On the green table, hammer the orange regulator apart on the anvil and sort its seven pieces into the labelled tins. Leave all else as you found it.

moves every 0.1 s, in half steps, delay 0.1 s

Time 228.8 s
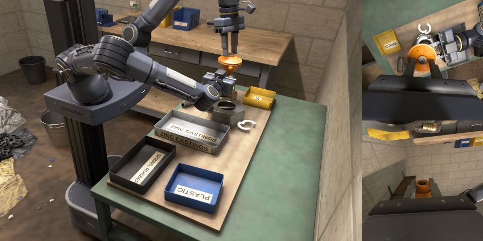C533 R550607500543500590410500543034e457569432 L548588498513598484423500436030e503535576

L497498502500500500492
L497498502
L497498502500500500492
hold
L498500501500500500492
hold
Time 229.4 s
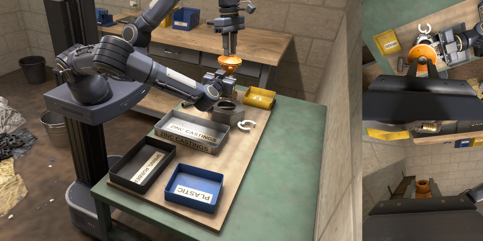C533 R550607500543500590410500543034e457569432 L549588498513598484423500436025e503535576

hold
L497492502
L497484502
L498478501
L498480501
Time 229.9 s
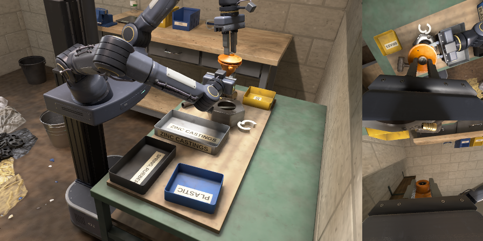C533 R550607500543500590410500543034e457569432 L548586498513598484423500436025e503535576

L498480501
L497480502
L498472501
L498466501
L498462501
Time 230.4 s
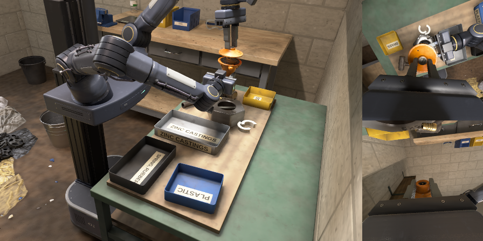C533 R550607500543500590410500543034e457569432 L549581497513598484423499436025e502535575

L497464502
L498474501
hold
hold
L498498504
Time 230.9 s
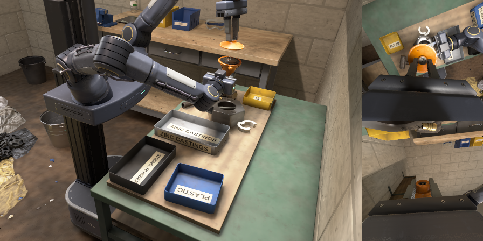C533 R550607500543500590410500543034e457569432 L549575497513598484423500436025e501535573

L498498504
hold
R500498500 L491498501
R508498497 L462500497500504500500
R514498493 L426500495500508500500
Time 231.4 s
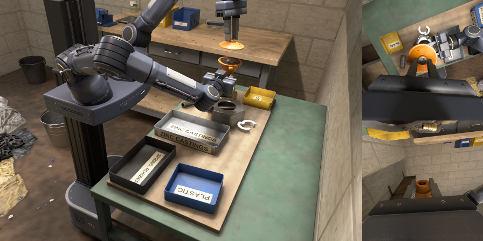C533 R550607500543500590410500543034e457569432 L548575497513598484423500436025e501534573

R517496493 L398502492500510500500
R519498492 L387504490500512500500
R519498492 L385518484500512500500
R519498492 L392534477500514500500e483490507
R511498495 L410558467500512500500e499500491
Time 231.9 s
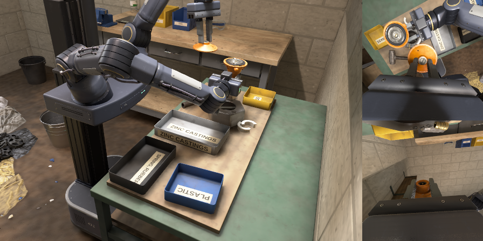C533 R555607497543500590410500543034e460571434 L522578494512598483417500444025e493528579

R504498499 L433578461498508501500
R500498500 L455594455499506503500
L469602454500506500500
L477602452500506500500
L477604452500506500500
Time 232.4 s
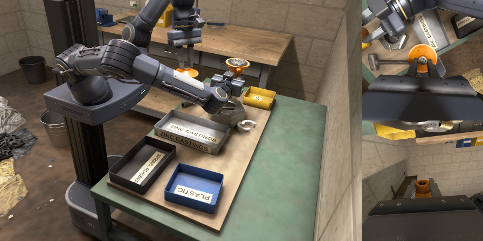C533 R557607496543500590410500543034e461572434 L508600483510598482413500450025e495530572

L479604451500506500500
L481600447497506499500
L484594441e522550425
L486590437
L489592452
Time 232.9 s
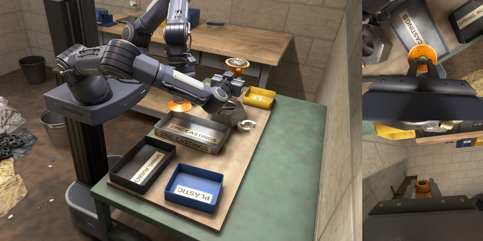C533 R557607496543500590410500543034e461572434 L503626469509598481411500454025e500539555

L494590473
L499572491
L500550500500500500511
L499524503
hold
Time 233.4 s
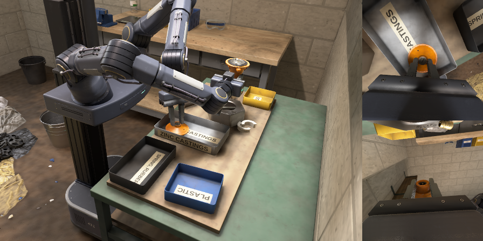C533 R557607496543500590410500543034e461572434 L502645463509598482411500454025e502549543

hold
hold
hold
hold
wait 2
L499466503
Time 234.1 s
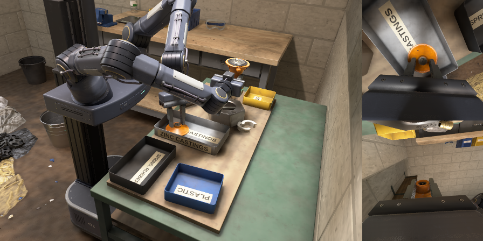C533 R557607496543500590410500543034e461572434 L502645463509598482411500454036e502549542

L500432507
L504408524
L507410546500500500540e498460562
L513408559500498500540e500458575
L518412563500496500540
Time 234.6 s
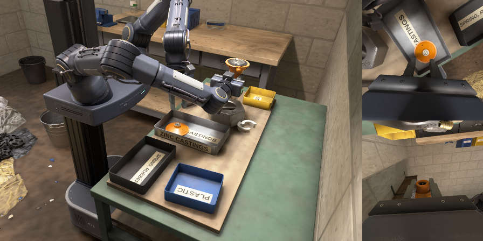C533 R557607496543500590410500543034e461572434 L504627469509598481411500454036e501542551

L527412561500490500540
L534414557500482500540
L539412553500476500540
L540410552500474500500
L540414552503476501500
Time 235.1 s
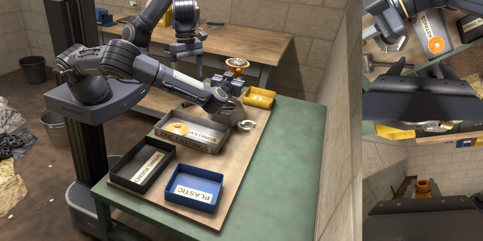C533 R557607497543500590410500543034e461572434 L512605483512598482418499442097e497532569

L543414553503476501500
L553416549500474500500
L563426542500472500500
L576442530500472500500
L592460517502472499500
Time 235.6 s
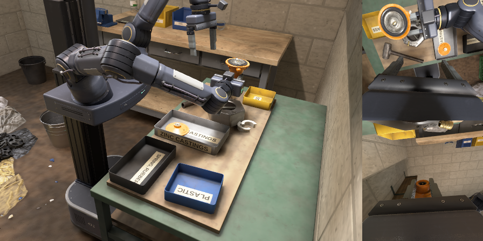C533 R557607497543500590410500543034e461572434 L526584495515598486434499425101e492528578

L602478508502472499500e537530462
L601488499500474500500
L584500499500478500500
L559506498499484498500
L530504499501490497500
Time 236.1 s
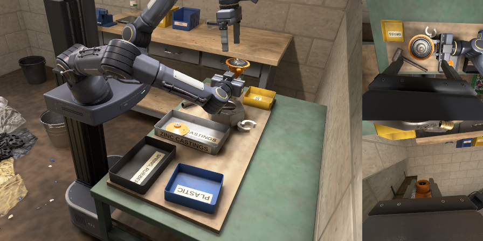C533 R557607496543500590410500543034e461572434 L550581496517598490452499412101e500534570

L513502501
hold
L498500501
L498498501
hold
L498502501
L502522499498500501500
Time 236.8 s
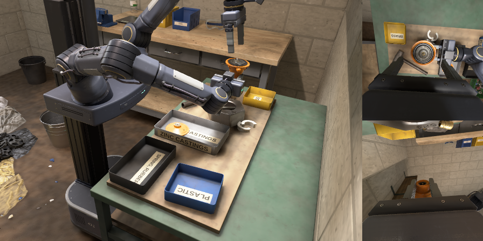C533 R557607497543500590410500543034e461572434 L553581496518598491455500411101e501536567

L505542494
L508550494
L507544496499500498500
L506538498
L503532498
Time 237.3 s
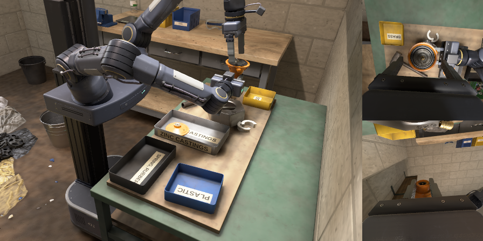C533 R557607496543500590410500543034e461572434 L555590494518598490455499411101e503538567

L502520499
hold
hold
L497498502498500501460
L498498501500500500460
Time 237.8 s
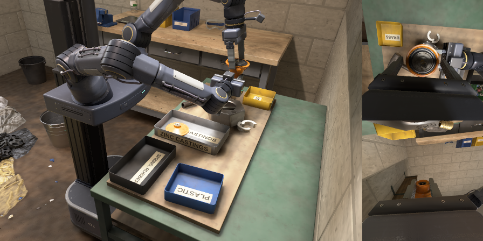C533 R557607497543500590410500543034e461572434 L556595494518598490455499411101e504538567

L498498501500500500460
L498498501
L497498502500500500460
L497498502500500500490
L498498501500500500490
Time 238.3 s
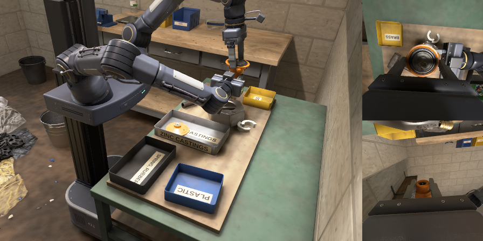C533 R557607497543500590410500543034e461572434 L556595494518598490455499411086e504538567

L498498501500500500490
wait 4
R499498503499500498516
hold
hold
R497498502
hold
hold
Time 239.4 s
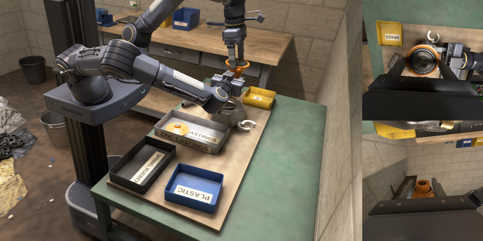C533 R557607497543500590410500543050e461572434 L556595494518598490455499411086e504538567

R492498488
R482498466
R473498446
R466498436
R468496439
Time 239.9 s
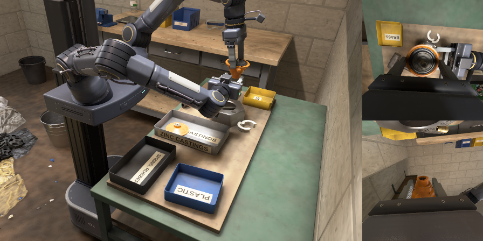C533 R553606489544500590410501544050e458571432 L556595494518598490455499411086e504538567

R470498445
R480498463
R489498483
R495498496
hold
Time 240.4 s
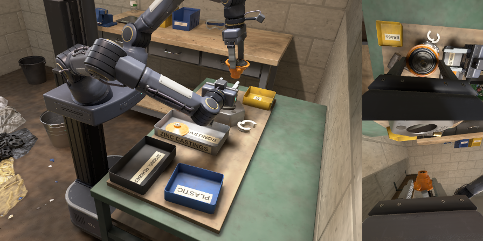C533 R548606479543500590410501543050e452570428 L556595494518598490455499411086e504538567

hold
R499498503
hold
R487494492500504500500
R465488473497510502500
R441480453496518505500 L488500489499502498500
R428476440496524505500 L471504464499506498500
R421474433496526505500 L458510442500512500500
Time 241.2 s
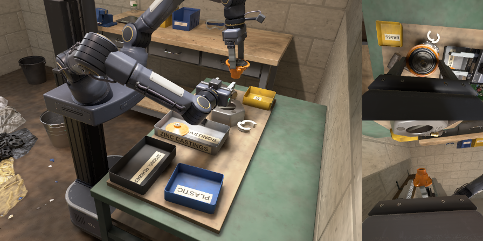C533 R542604473549502587413500549050e444564426 L555595493518598490455499411086e504538567

R422476432493524504500 L454512429500514500500
R423476434493524504500 L453516428500514500500
R425476435493524504500 L453520431500514500500e500522450
R423474436496524505500 L453530435500514500500e501526451
R422474435496526505500 L456538435499514498500e499526452
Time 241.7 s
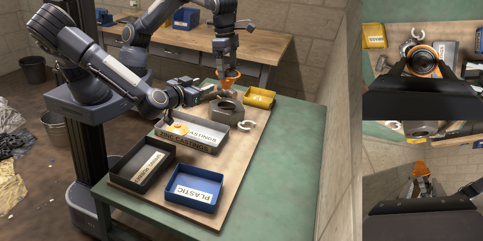C533 R522598456568508573427499568050e420548427 L544599476517598488445500417086e503542555

R421474433495526506500 L456546438499514498500
R421474433493524504500 L460550445500514500500
R421474433493524504500 L462558448500514500500
R421474433493526504500 L465560449500512500500
R428476440496524505500 L467564455500512500500
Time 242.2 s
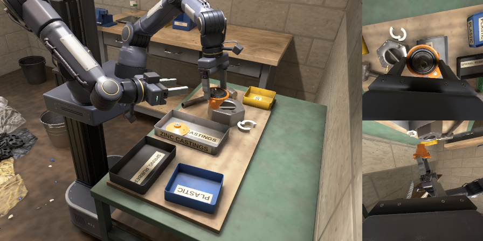C533 R502592438582515555444500583050e402535439 L533612460516598487435500424086e502549543

R441482453498518504500 L474570465498510501500
R461488468497512502500 L484574477
R480492485 L492574491
L497560502
R499498503 L499544506
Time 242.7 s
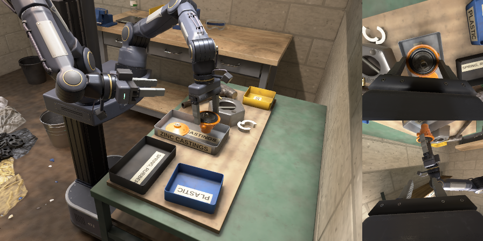C533 R489588426589519542457501590050e397528449 L528631451514598485430500429086e503557535

L499526503500500500510
L498508501
hold
hold
hold
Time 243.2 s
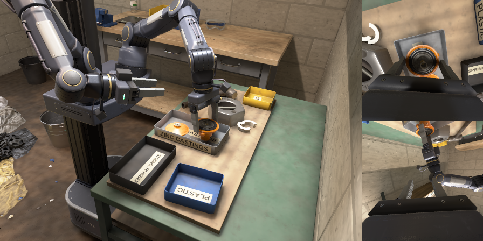C533 R489588426589519542457501590050e397529448 L528637451514598485430500429096e503559534

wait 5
L499498503
L501498504
hold
L499498503
hold
hold
L499482503500500500484
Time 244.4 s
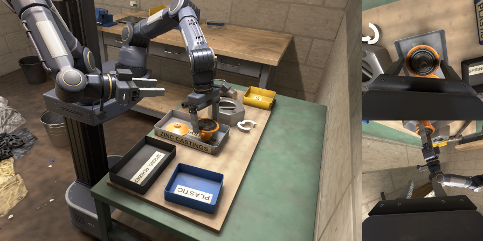C533 R489588426589519542457501590050e397529448 L528637451514598486430500429096e504559534

L499466503504500502500
L498458504511500509500
L496466505518500519500
L496474505518500519500
L496478505516500516500
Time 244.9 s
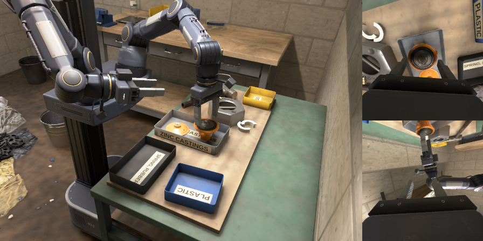C533 R489588426589519542457501590050e397529448 L528630452506600494430500428080e502561531

L496486505510500510500
L498494504
hold
hold
hold
L499510503
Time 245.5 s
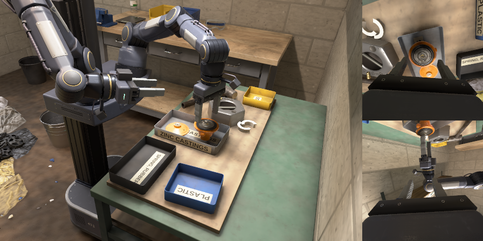C533 R489588426589519542457501590050e397528448 L527628452499600500430500429080e500567526

L501520502
L502526503
L501524502501500497500
L499518503
L499514503
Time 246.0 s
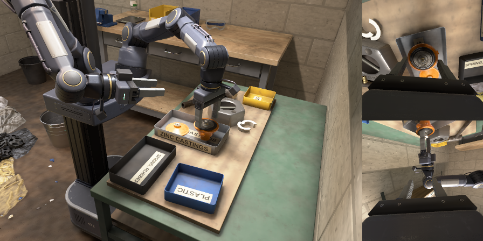C533 R489588426589519542457501590050e397529448 L528633451500600500430501429080e501569525

L501510504
L499510503
L499506503
L499504503
L499504503500500500497
hold
